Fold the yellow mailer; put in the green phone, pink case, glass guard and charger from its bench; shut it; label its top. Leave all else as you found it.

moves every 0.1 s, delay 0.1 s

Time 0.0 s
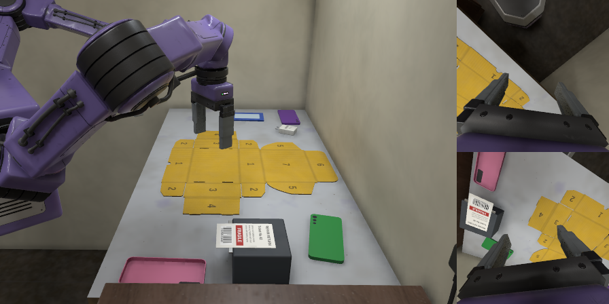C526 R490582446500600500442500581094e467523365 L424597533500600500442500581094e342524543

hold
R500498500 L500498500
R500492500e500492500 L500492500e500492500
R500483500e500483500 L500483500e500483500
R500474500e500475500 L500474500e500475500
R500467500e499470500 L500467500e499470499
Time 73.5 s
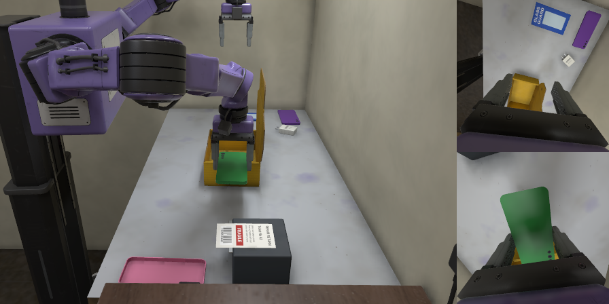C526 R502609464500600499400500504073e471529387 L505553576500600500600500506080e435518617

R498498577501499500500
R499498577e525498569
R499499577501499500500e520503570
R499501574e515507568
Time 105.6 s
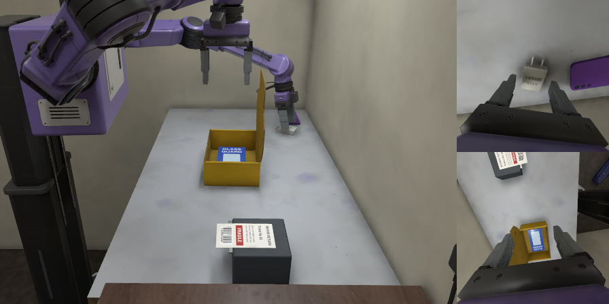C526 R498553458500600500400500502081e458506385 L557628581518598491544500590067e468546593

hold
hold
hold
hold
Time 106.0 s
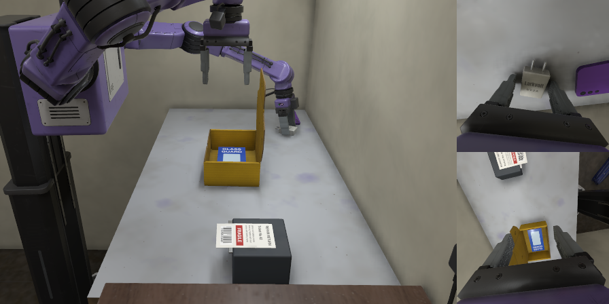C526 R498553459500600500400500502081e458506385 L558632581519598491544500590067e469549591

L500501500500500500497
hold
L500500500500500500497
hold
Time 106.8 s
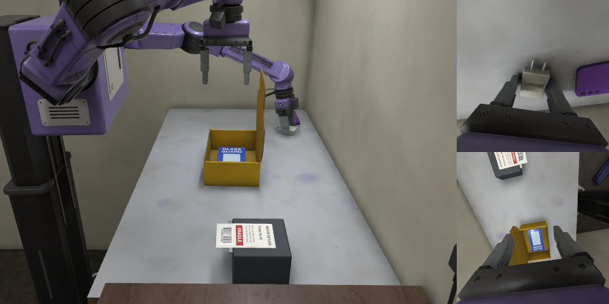C526 R497553459500600500400500502081e458506385 L558633581519598491544500590055e469549591

L499500500500500500497
hold
L500500500500500500497
L500500500
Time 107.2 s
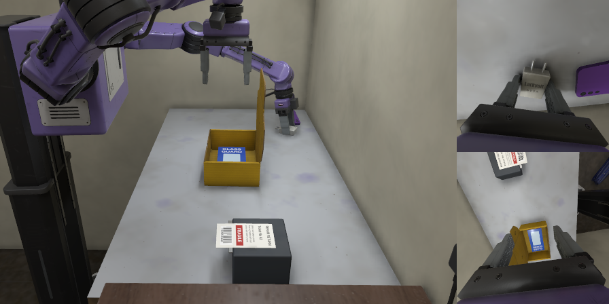C526 R498553459500600500400500502081e458506385 L558633581519598491544500590049e469549591

L500500500500500500497
hold
L500500500500500500497
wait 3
L500499500
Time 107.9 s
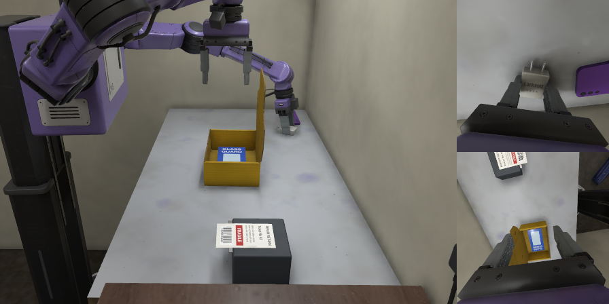C526 R497553459500600500400500502081e458506385 L558633581519598491544500590045e469549591

L500496500
L500489500e499497504
L500471500e496487509
L500451500e494476513
L500436500e492469514
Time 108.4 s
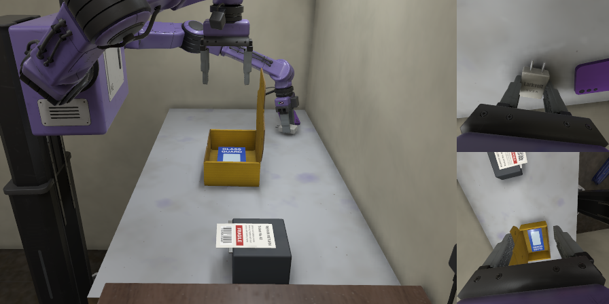C526 R498553459500600500400500502081e458507385 L558630581518598491544500590045e469548592

L499433500
L499450500
L499471500
hold
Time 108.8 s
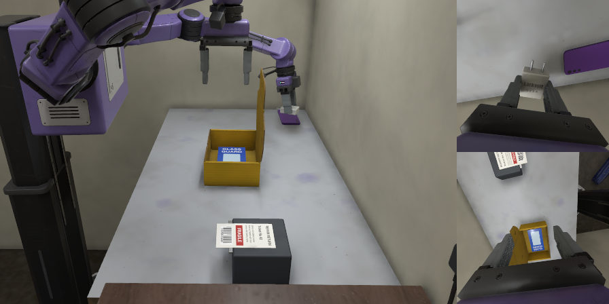C526 R497553459500600500400500502081e458506385 L558610581519598491544500590045e466538596

hold
hold
hold
B499500500
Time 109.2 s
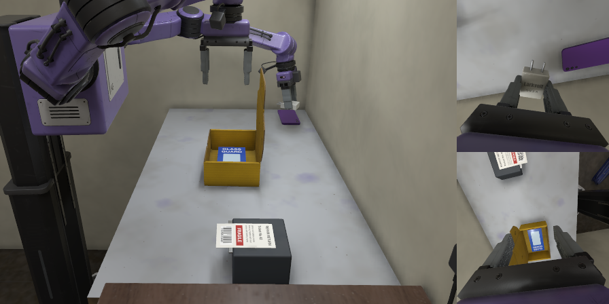C526 R498553459500600500400500502081e458506385 L558608581519598491544500590045e466537597

B491500502
B476500505
B461500506
B452500505
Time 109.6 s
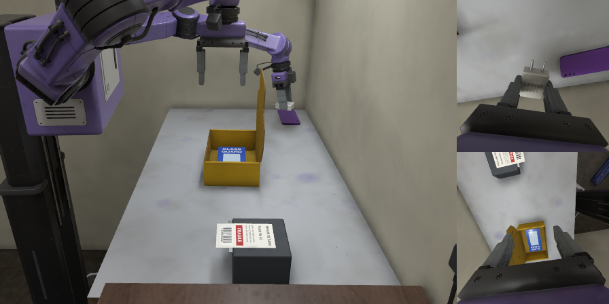C526 R491554460499600500400499500081e451506386 L548609584518598491542500591045e455537597

B452500505
B459500505
B473500504
B489500502
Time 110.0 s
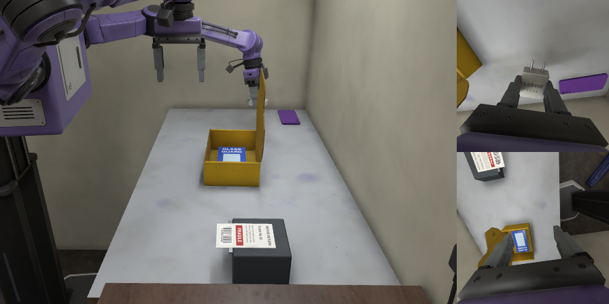C526 R470552460501600500400501499081e435506385 L526607584520598492541500591045e435537597

hold
hold
hold
hold
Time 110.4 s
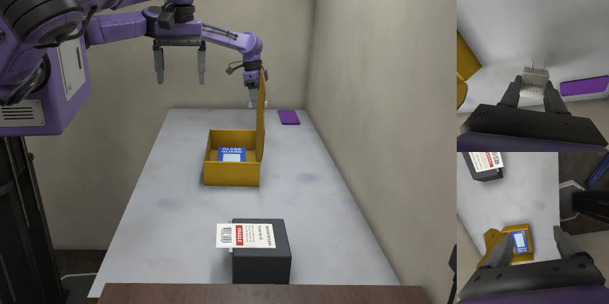C526 R473553459500600500400500499081e434506385 L528608584519598491541500591045e435537596

hold
hold
hold
hold
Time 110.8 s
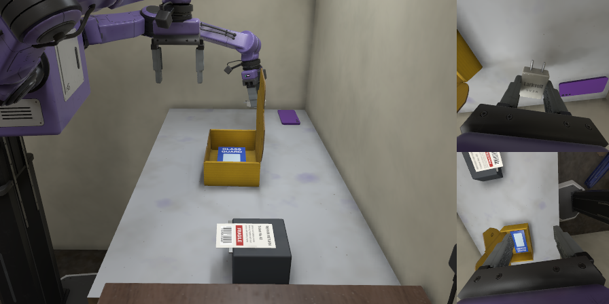C526 R472553460500600500400500498081e435506385 L527608584519598491541500591045e435537597

hold
hold
hold
hold
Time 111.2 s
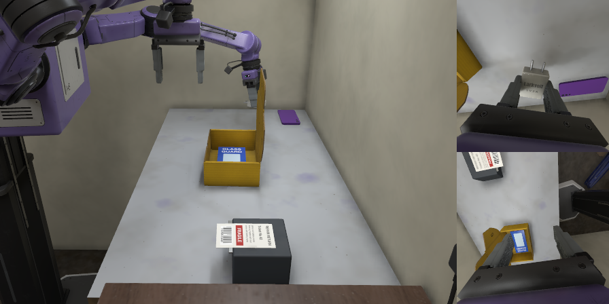C526 R472553460500600500400500498081e435506385 L527608585519598491541500591045e435537597

L499500500500501500500
L494500499500508500500
L488500498500515500500
L484500497500521500500
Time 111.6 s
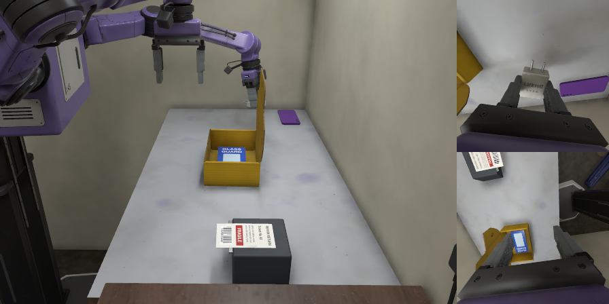C526 R472553460500600500400500498081e435506385 L526608584519598491545500589045e435537597

L482500497500524500500
L481500497500525500500
L481500497500526500500
L481500497500526500500
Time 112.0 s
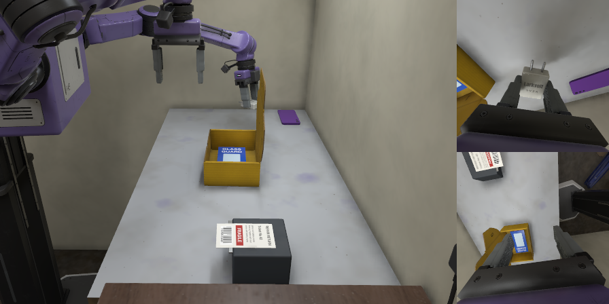C526 R472553460500600500400500498081e435506385 L521608583516598486566500575045e431536601

L481500497500526500500
L481500497500525500500e489506511
L481500497500525500500
L480501497500525501500
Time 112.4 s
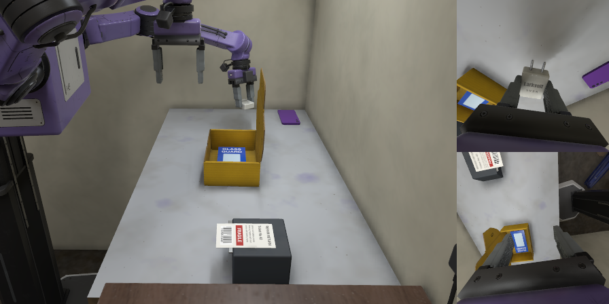C526 R472553460500600500400500498081e435506385 L514608583511598482586500551045e427538606

L481501496500525501500
L482501492500524500500
L483500486500522500500
L485500478500519500500
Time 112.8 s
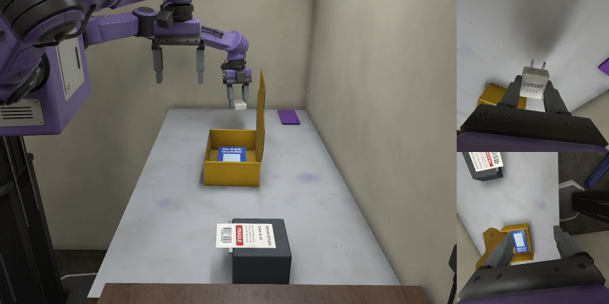C526 R472553460500600500400500498081e435506385 L509609581506598480596500529045e425538608

L488499469500517500500
L491499459500514500500
L493499450500511500500e511499491
L496499441500508501500e515498486
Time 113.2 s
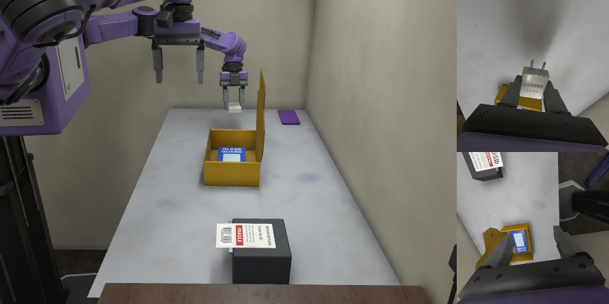C526 R472553460500600500400500498081e435506385 L505608571503598480599499511045e425538608

L497499435499506501500e519498482
L499498429499505500500e523496477
L499499427499504500500e524497474
L499499426500503500500e526498470
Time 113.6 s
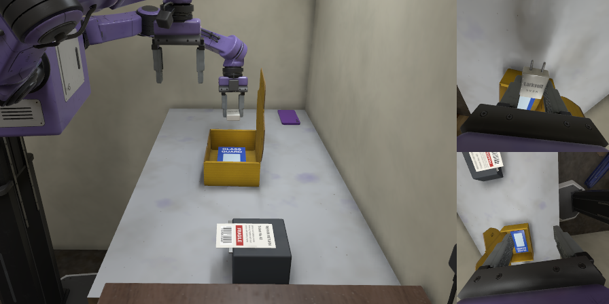C526 R472553460500600500400500498081e435506385 L504608548501598479600500504045e432536600

L499499426500503500500e527499466
L499499426500504500500e526499463
L499500428
L499508436499503500500
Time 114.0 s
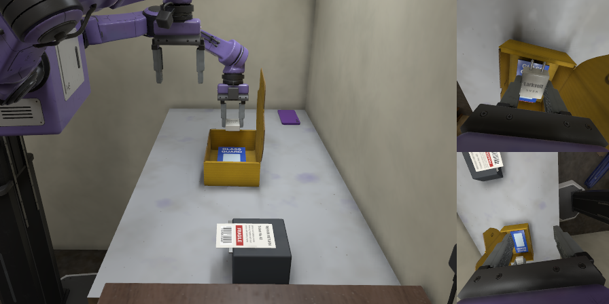C526 R472553460500600500400500498081e435506385 L503608525500598480600500500045e440536589

L500519447
L500535466500502500500
Re500500500 L500545482e508524483
L500542494e503524492
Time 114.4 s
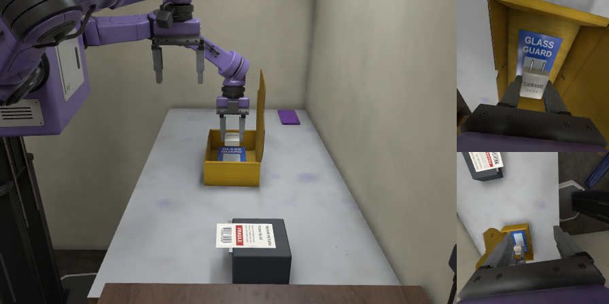C526 R472553460500600500400500498081e435506385 L502615511499598480600501498045e445538580

L499533499500500499516
L500519500
hold
hold
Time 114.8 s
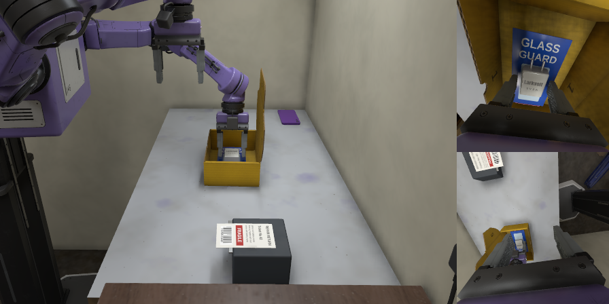C526 R472553460500600500400500498081e435507385 L502625511499598480600500498061e446544578

L499498500
L498478501
L498456504500500500497
L499442513501500500500e492471516
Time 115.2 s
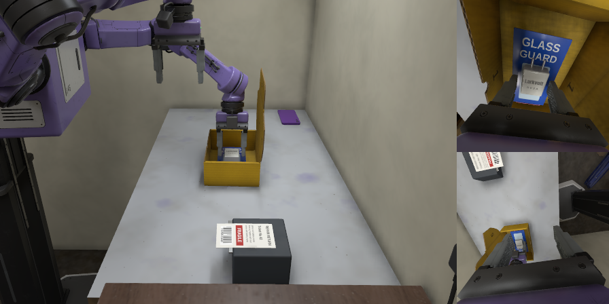C526 R472553460500600500400500498081e435507385 L502620511500598480600500498059e445541579

R502502501500500500497 L500439525502500501500
R517512505501501500500 L503443539504500501497
R536524510502501500497 L506448550505500501500
R550534514502502500500 L508452557506500500497
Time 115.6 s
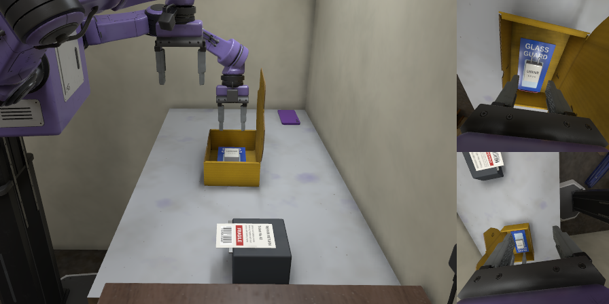C526 R476556461500600501400500499075e437508387 L503601521500598483600500498055e442532585

R557539516502502500497e530520523 L509453560507500500500e484479520
R559540516502502500500e531523526 L509453561507500500497
R559540516503502499497 L509453560507500501500
R560537515 L514458555506500501497
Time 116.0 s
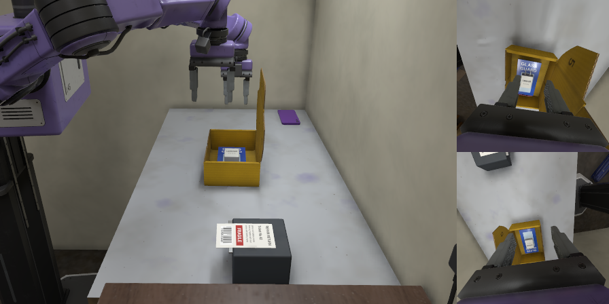C526 R492566465499600503400499501069e445512392 L506588537500599489600499498049e438527590

R562533513502501499497 L523465546505500501500
R566526511502501499500e525523539 L540479531504500500497
R566519508501501499497e523523542 L551492516
R549512505e516517532 L542500505
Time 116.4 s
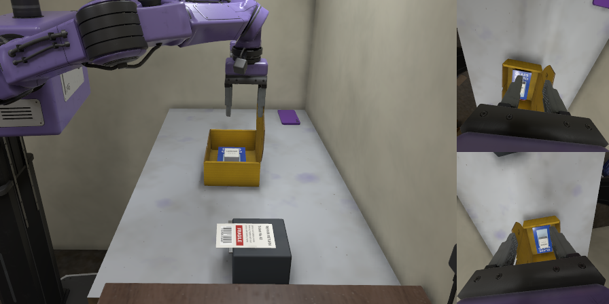C526 R512576469499600505400499502063e454519403 L515578551500600494600500498043e437523590

R529507502501500499497 L525502500501500500500
hold
R502499501500500498497
L500499500500500499497
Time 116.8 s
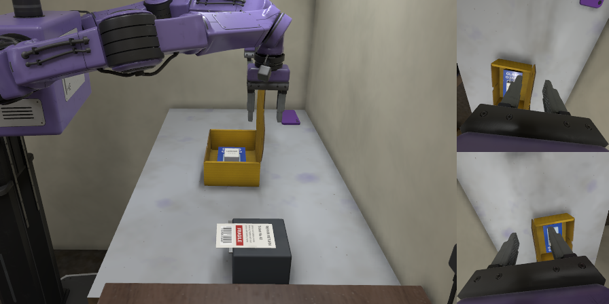C526 R521579469500600505400499502057e458523411 L523578551500600495600500498043e443525579

R500500500500500499497
hold
R501500500500500500497
hold
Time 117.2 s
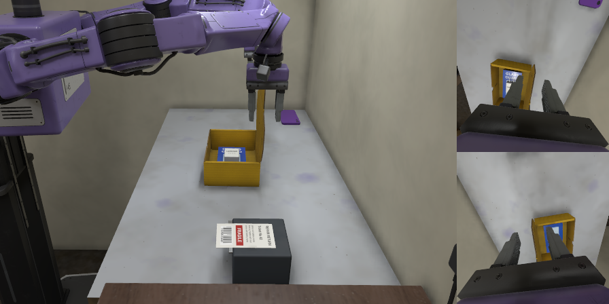C526 R522579469500600505400500502051e458523411 L524579551500600495600500498040e443525579

R499499500500500500497
hold
R500500500500500500497
hold
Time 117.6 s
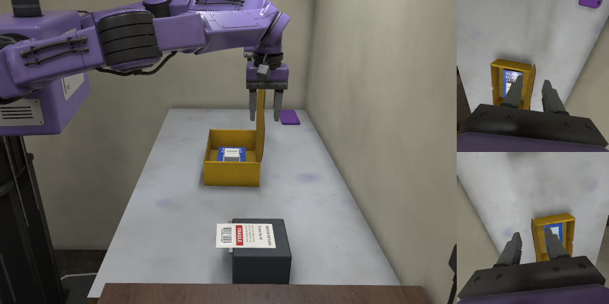C526 R521579469500600505400500502045e458523411 L524578551500600495600500498040e443525579

R500500500500500500497
R499506501500500500496 L499507501
R499518503 L499519501
R499528504500501500480 L499528501500501501480
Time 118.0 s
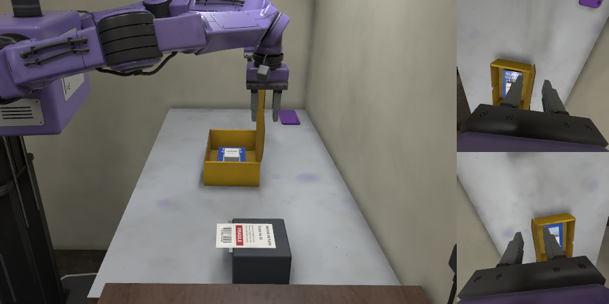C526 R521579469500600505400500502041e458523411 L523579551500600495600500498040e443526579

R499531504 L500531501e501516503
R500526503500501500480 L500526500500500500472
R499518501500500500500 L499518500500500500500
R499512501 L499513499
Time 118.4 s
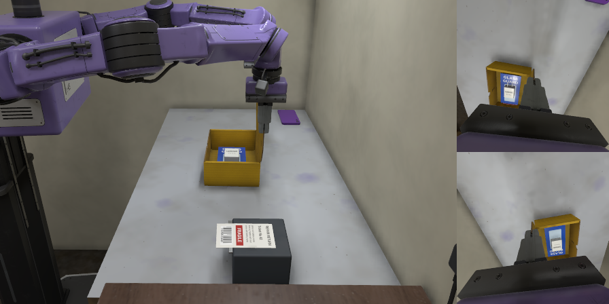C526 R521587470501600505400501503002e459526412 L523587551500600494600500497002e444529580

hold
R502513501500504502500 L501513499500496501500
R499513501500512502500 L498513499500489502500
R495513502500519502500 L494513498500481502500
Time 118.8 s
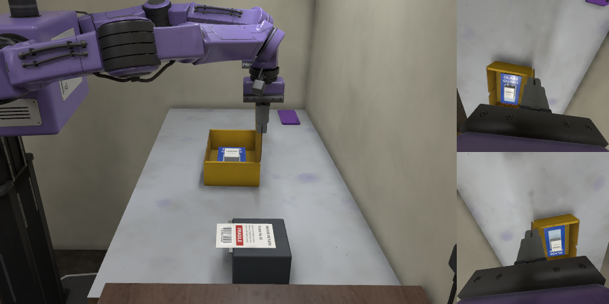C526 R520587471502600505400501505002e459526412 L522587551501600494600499500002e443530580

R492513503500524502500e498497495 L492513498500477502500
R492513504500526502500e497497494 L491513497500475502500
R492513504500527502500 L491513496500474502500
R493513505500527502500 L492513495500474503500
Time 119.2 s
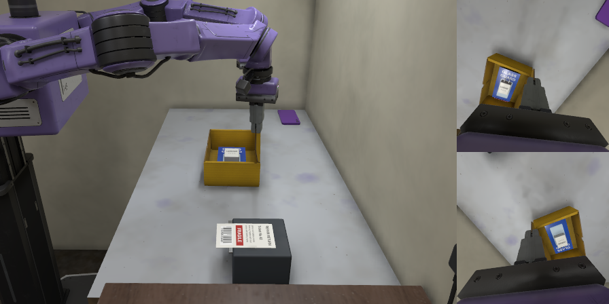C526 R517587471503600505404502529002e458524410 L519587551503600494597498524002e441527584

R493513506500527502500 L492513494500474503500
R493513507500527503500 L492513494500474503500e497496504
R493512508500527503500 L492513493501474503500e497496503
R494512508499527503500 L492513492501474503500
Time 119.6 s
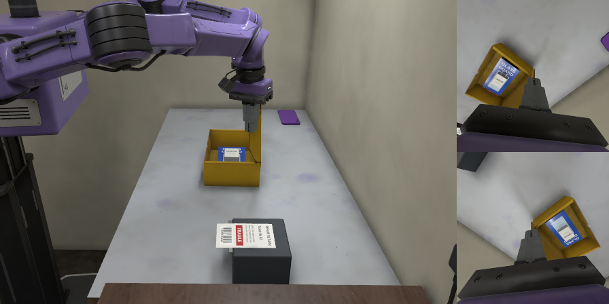C526 R513587473506600505419502558002e456520409 L515587549506600494584498554002e438523588

R494512509499527503500 L493513492501474504500
R495512509499527503500e501495510 L493513491501474504500
R495512510499527503500 L494512490500474504500
R496512510500527504500 L494512490500474504500
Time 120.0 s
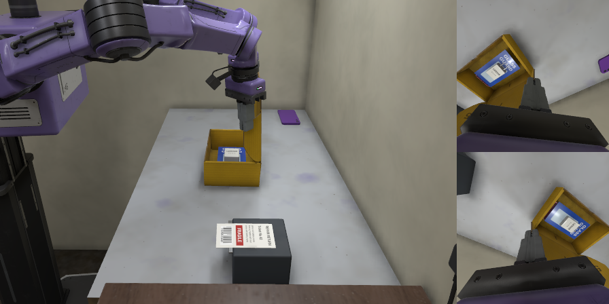C526 R510587476507600504439501579002e456517410 L513587547507600496565498576002e437520588

R497512511500527504500 L495512489500474504500
R497511511500526504500 L496512489500474504500
R498511511500526503500 L496511489500474504500e504495491
R498511512500526502500e501495514 L496512488500475503500
